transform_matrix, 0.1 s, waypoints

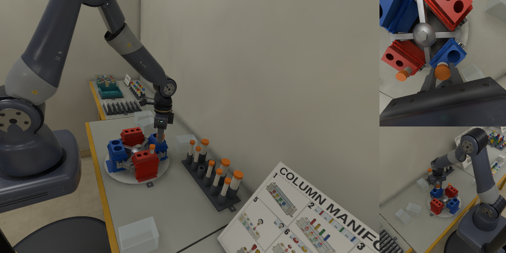R 473 0 922, 0 -1 -100, 50 86 -1, 33. Base. Camera 195 -583 1363, 50 70 -50, 85 -50 15
matrix: -0.864 0.503 -0.003 0.473 0.503 0.864 -0.008 0.000 -0.001 -0.008 -1.000 0.922; gripper: 0.033
base: 0.000 0.000 0.000

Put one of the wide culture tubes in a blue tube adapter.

matrix: -0.867 0.498 0.001 0.473 0.498 0.867 0.006 0.000 0.002 0.005 -1.000 0.922; gripper: 0.045
base: 0.000 0.001 0.000
